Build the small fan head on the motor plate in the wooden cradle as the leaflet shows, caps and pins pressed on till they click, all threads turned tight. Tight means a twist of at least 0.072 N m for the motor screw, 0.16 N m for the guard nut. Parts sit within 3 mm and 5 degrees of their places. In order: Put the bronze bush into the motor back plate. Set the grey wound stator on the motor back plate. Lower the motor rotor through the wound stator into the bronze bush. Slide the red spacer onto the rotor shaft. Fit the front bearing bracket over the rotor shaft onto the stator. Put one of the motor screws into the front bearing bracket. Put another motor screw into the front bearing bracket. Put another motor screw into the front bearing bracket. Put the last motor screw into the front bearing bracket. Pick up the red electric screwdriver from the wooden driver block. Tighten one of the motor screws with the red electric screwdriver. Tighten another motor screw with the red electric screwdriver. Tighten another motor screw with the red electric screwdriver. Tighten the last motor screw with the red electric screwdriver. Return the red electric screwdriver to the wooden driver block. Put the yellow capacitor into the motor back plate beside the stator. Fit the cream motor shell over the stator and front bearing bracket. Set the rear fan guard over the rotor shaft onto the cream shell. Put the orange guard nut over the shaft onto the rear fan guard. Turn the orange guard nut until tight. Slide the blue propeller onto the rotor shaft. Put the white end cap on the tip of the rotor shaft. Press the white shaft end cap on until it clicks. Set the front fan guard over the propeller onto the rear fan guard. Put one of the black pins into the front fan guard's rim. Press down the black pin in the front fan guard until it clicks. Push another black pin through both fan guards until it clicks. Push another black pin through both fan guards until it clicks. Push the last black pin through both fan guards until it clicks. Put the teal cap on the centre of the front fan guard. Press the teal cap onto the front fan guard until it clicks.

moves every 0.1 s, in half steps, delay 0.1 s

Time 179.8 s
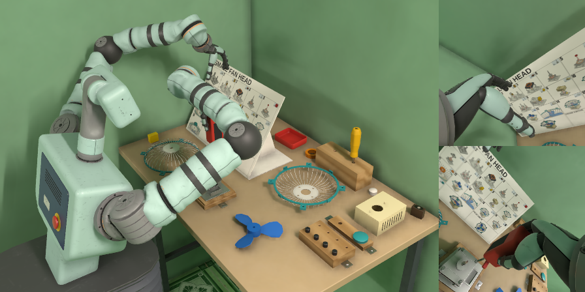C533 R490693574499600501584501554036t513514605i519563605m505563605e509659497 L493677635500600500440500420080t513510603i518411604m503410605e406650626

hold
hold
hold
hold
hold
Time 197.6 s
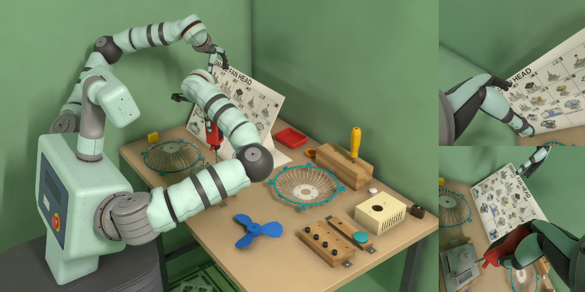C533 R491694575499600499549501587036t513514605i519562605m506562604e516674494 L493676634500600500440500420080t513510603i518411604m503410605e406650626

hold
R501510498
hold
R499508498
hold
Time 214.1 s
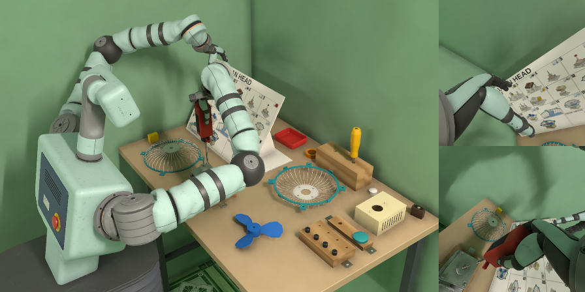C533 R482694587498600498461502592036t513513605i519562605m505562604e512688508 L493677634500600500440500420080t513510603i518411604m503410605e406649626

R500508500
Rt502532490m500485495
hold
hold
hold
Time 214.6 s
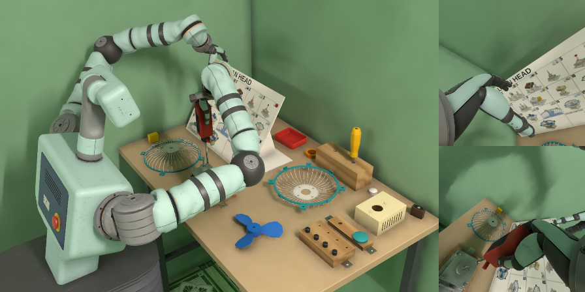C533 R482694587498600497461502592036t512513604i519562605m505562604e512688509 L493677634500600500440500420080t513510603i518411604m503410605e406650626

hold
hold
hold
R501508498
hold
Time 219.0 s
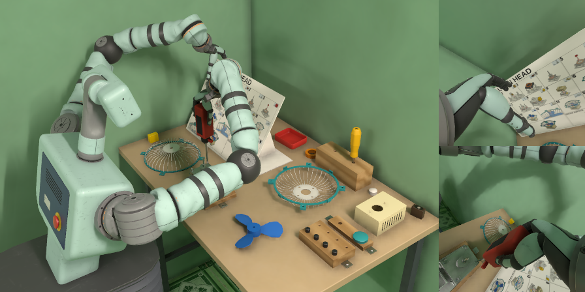C533 R482694587499600497431502573036t517513605i518561605m503561604e509689513 L493677635500600500440500420080t513510603i518411604m503410605e406649626

R499498496500498500500
R499498498500488500500t509534489m500486495
R499498498500486500500
R499498498500490500500
R499496498500494500500t505533489m501486495
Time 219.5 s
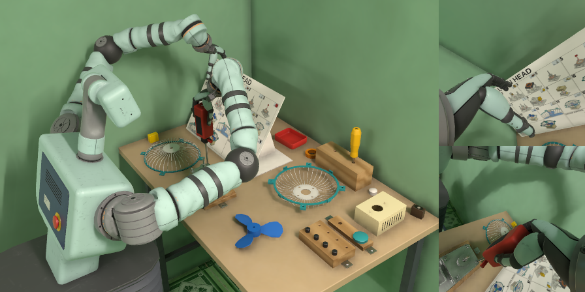C533 R482694587500600497424502565035t520514605i518562605m503561604e508689515 L493677635500600500440500420080t513510603i518411604m503410605e406649626

Rt503532490
hold
Rt501532490
hold
Rt500532490
hold
R499496498500498500500t499532490
R497494497500492500500
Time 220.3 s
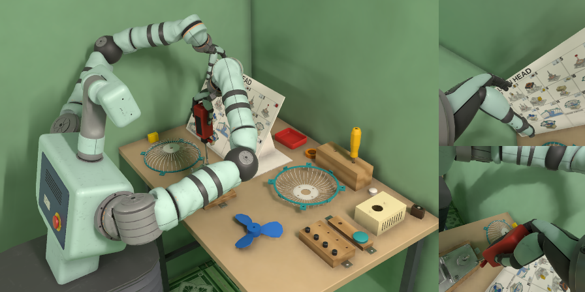C533 R482694587500600497423502563035t520514605i518562605m504561604e507688515 L493677634500600500440500420080t513510603i518411604m503410605e406649626

R497490497500486500500t498532490i500484496
R499486498500482500500
R497478495500484500500t496532490
R495468494
R490464491502510501500
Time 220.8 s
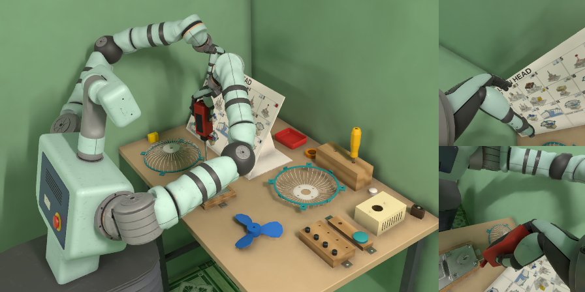C533 R482691587500600496416502553035t517514605i519562605m504561605e506686517 L493677635500600500440500420080t513510603i518411604m503410605e406649626

R482466484502528501500
R473474478501542498500
R466484473500552500500t499532490
R464494473500552500500
R466502473500548500500
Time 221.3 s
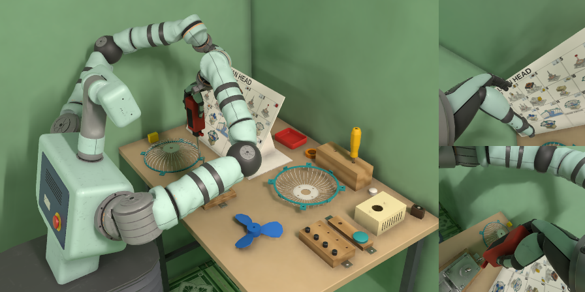C533 R474686582500600497443502582036t514514605i519562605m504562605e511681509 L493677634500600500440500420080t513510603i518411604m503410605e406649626

R473506479499538502500e513500479
R483504487499524502500
R492500491500512500500
hold
hold
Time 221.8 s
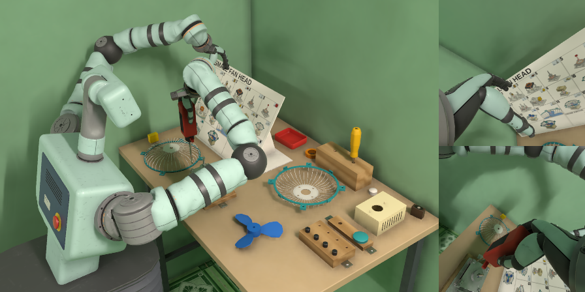C533 R470688579499600497461502592036t513514605i519562605m504562605e512680505 L493677635500600500440500420080t513510603i518411604m503410605e406650626

hold
hold
R499494498t500531490m500484494
hold
hold
R497506497502500501500
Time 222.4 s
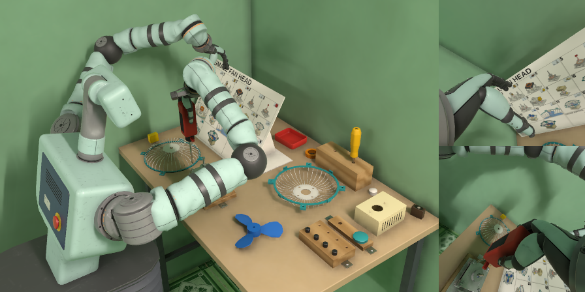C533 R470688579499600497461502592036t511514604i519562605m505563605e512680505 L493677635500600500440500420080t513510603i518411604m503410605e406650626

R495516494504500501500
R497516495
R499512496
hold
Rt504532490i499485496
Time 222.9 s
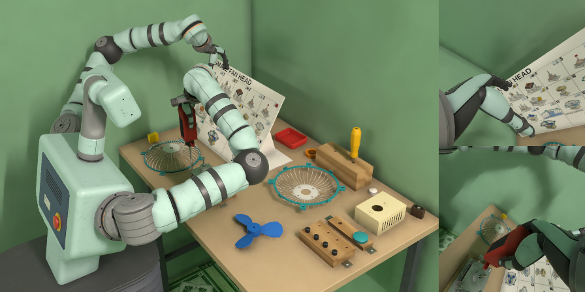C533 R470692579498600499461501592036t510514604i519562605m505563605e514684504 L493677634500600500440500420080t513510603i518411604m503410605e406650626

hold
hold
hold
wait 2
R499498498
R499504498
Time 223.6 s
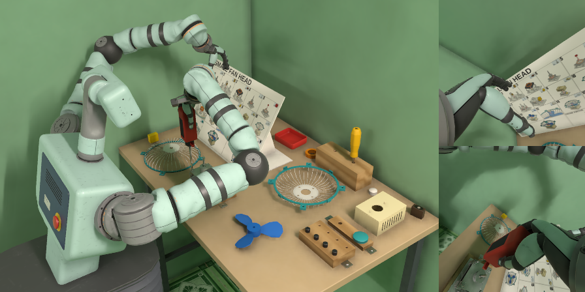C533 R470692579498600499461501592036t511514604i520562605m505563605e514684504 L493677635500600500440500420080t513510603i518411604m503410605e406650626

R499506498
R499506498
R499508498
R499510498t505532490
hold
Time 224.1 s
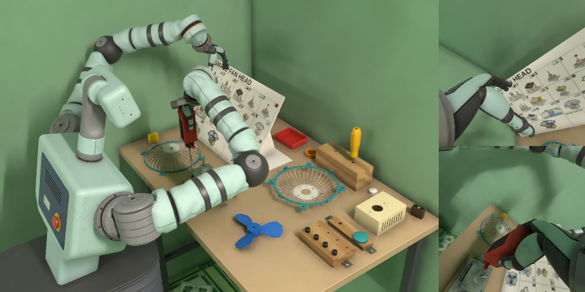C533 R470694579499600499461500592036t511514604i520561605m505562605e514685504 L493676634500600500440500420080t513510603i518411604m503410605e406650626

hold
hold
R501508498
hold
hold
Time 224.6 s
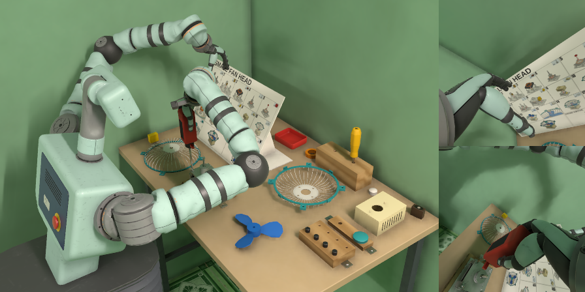C533 R470694579498600499461500592036t512513604i520562605m505562604e514685504 L493677634500600500440500420080t513510603i518411604m503410605e406650626

hold
hold
R501508498
hold
hold
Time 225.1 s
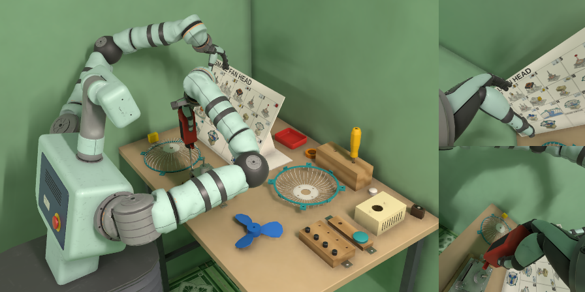C533 R470694579498600499461500592036t512513605i520562605m505562604e514686504 L493677634500600500440500420080t513510603i518411604m503410605e406650626

hold
R501508498
hold
hold
hold
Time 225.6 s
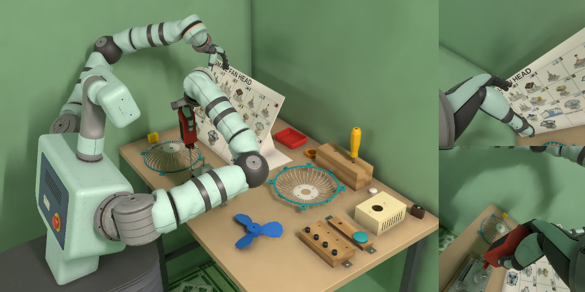C533 R470694579498600499461500592036t512513605i520562605m505562604e514686504 L493677634500600500440500420080t513510603i518411604m503410605e406650626

R501508498
hold
hold
hold
R499508498
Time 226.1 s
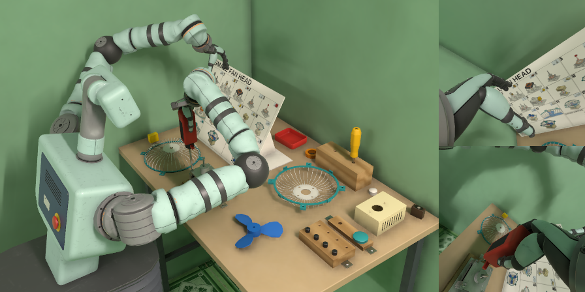C533 R470694579498600499461500592036t512513605i520562605m505562604e514686504 L493677634500600500440500420080t513510603i518411604m503410605e406650626

hold
R500508500
hold
R501508498
hold
